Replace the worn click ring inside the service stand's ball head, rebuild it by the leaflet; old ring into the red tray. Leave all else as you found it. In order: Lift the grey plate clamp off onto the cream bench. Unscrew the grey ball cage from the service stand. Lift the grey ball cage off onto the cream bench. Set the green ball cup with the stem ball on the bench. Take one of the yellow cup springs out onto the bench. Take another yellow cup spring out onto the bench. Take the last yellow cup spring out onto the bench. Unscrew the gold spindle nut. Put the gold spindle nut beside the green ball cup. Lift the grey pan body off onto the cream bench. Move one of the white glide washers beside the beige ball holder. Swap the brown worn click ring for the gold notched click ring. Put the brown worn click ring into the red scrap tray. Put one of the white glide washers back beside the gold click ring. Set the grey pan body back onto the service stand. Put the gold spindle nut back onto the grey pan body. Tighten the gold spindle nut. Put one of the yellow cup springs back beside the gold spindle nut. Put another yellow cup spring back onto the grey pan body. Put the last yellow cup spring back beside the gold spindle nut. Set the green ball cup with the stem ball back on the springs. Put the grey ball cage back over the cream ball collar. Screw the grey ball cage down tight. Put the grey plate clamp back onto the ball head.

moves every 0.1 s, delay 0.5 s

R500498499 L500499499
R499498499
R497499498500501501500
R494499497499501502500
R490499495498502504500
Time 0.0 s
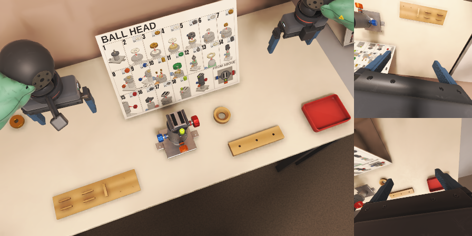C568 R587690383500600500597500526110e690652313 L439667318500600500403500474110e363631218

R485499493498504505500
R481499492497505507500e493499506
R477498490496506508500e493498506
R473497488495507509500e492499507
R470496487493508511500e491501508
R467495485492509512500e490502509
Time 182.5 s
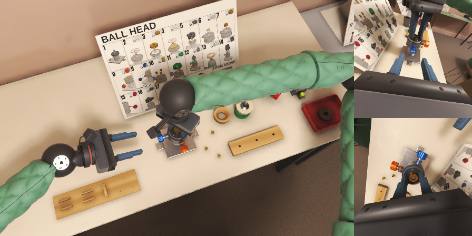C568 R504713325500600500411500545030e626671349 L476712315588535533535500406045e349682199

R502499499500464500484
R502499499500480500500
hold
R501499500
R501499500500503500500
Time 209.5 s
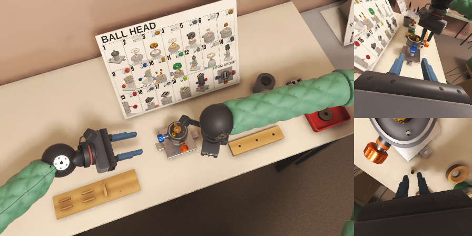C568 R528730317500600500517500599023e651677342 L476712315588535533535500406045e349683199

R501500499500500500485
hold
hold
hold
hold
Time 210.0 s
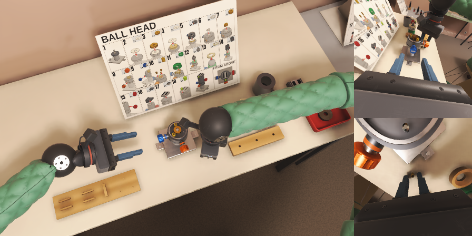C568 R528736317500600500517500599023e651680342 L476712315588535533535500406045e349683199

hold
R501490499
R500480500
R497468501e494482501
R492460502
R482456506
R473458510
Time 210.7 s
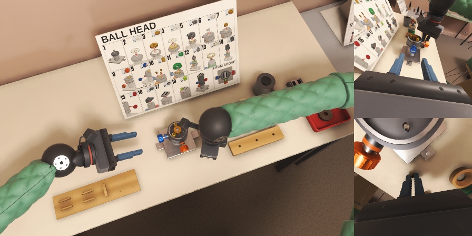C568 R528735317500600500517500599009e651680342 L476712315588535533535500406045e349683199

R467464512
R468473512
R478489508
R490503503e488501504
R498507501
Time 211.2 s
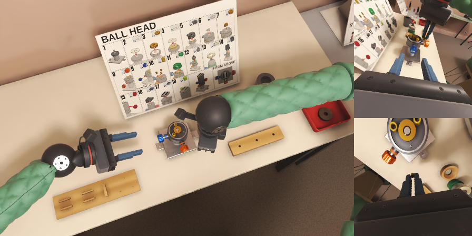C568 R524718319500600500517500599009e647670343 L476712314588535533535500406045e349683198

hold
R501501499
hold
hold
hold
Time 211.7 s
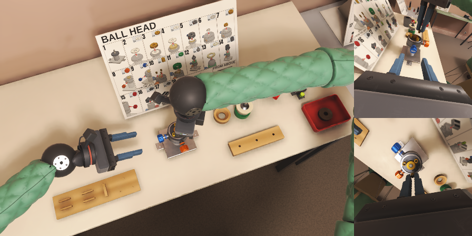C568 R510709324501600500517500599009e633664347 L476712315588534533535500406045e349683199

hold
R501499499
R501501499
R501503499
R501503499
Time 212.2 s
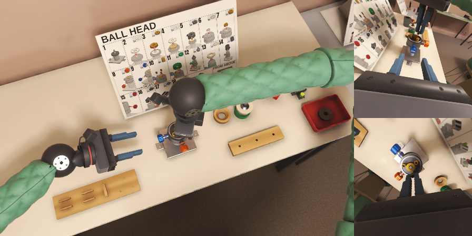C568 R510710324500600500517500599009e633664347 L476712315588535533535500406045e349682199

R501503499
R501502500
R501501500
R501500499
R501500499
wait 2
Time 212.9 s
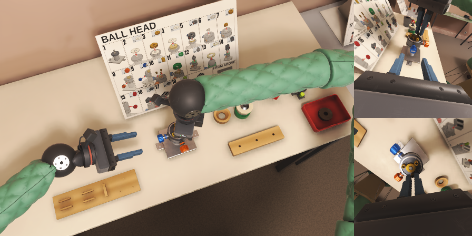C568 R510712324500600500517500599009e633665347 L476712315588535533535500406045e349682199

hold
R501499499500500501509
hold
hold
hold
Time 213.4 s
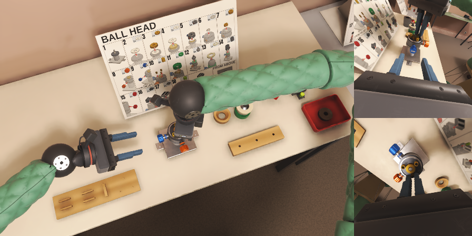C568 R510712324500600500517500599009e633666347 L476712315588535533535500406045e349682199

R503493500500499500540
R506483502500497500540
R519480509500489500533
R538487519500477500500
R553495527500469500500e552513484
R558501530500467500500e555514480
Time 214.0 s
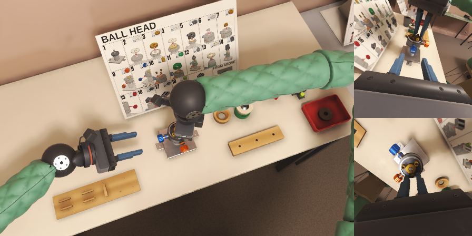C568 R510713324500600500517500599018e633666347 L476712315588535533535500406045e349682199

R558505530501466500500e552518478
R555509529501466500500e550517476
R553514528500468500500
R552520527500469499500
R539524520501476499500
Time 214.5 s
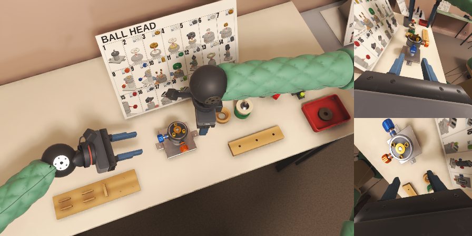C568 R524706332500600500486500599072e649667342 L476712315588535533535500406045e349682199

R518526509501489500500
R505521502
R500509499
R499501499
hold
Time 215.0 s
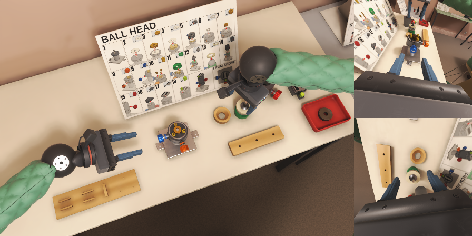C568 R554713348500600499430500572072e677676328 L476712314588535533535500406045e349683198

hold
hold
hold
hold
R500499499
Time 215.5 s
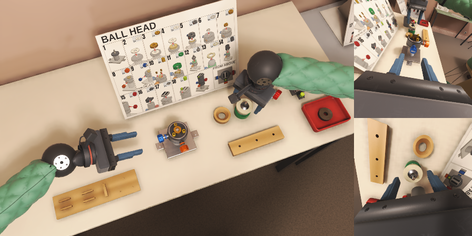C568 R559722351500600500424500565072e682681325 L476712315588535533535500406045e349682199

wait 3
R501508499
R500518499e499507501
R500525499e499508501
R501527499
R501522499
R501514499
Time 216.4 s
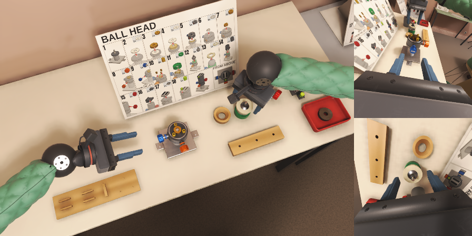C568 R558722351500600500424500565072e681681325 L476712315588535533535500406045e349682199

R501506499
R501500499500500500469
hold
hold
hold
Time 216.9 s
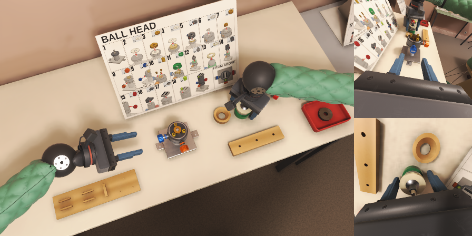C568 R558735351500600500424500565072e682685325 L476712315588535533535500406045e349683199

hold
hold
hold
hold
R501494499
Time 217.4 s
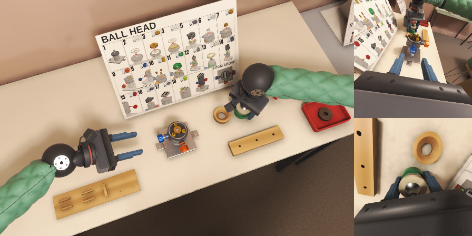C568 R558737350500600500424500565053e682686325 L476712315588535533535500406045e349683199

R500487499
R500478499
R498472498500498500500
R488472494500492500500
R477474488500487500500
R470477485500484500500e472489519
R469481485500483500500
R469482485500482500500
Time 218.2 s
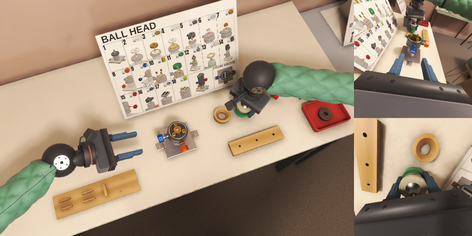C568 R558732350500600500424500565053e682684325 L476712315588535533535500406045e349683199

R469483485500482500500
R469484484500482500500
R470486484500483501500
R470487484500483501500e466495515
R470487485500482500500e465492514
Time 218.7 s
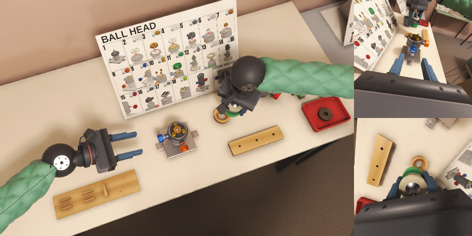C568 R546719345500600500410500544053e670679333 L476712315588535533535500406045e349683199

R470488485500482500500
R469490484500482500500
R469489485500483501500
R470492485500483501500
R474495486500485501500
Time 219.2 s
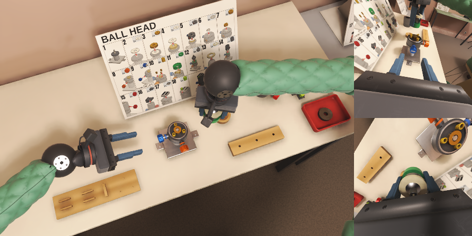C568 R528711336500600500401500512053e652675342 L476712315588535533535500406045e349682199

R479498488500488500500
R486503492500492500500e481501504
R494506496500496501500
R499504499500498501500
hold
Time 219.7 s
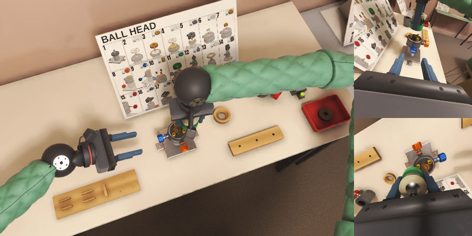C568 R511707328500600500402500478053e633672348 L476712315588535533535500406045e349683199

hold
hold
hold
hold
hold
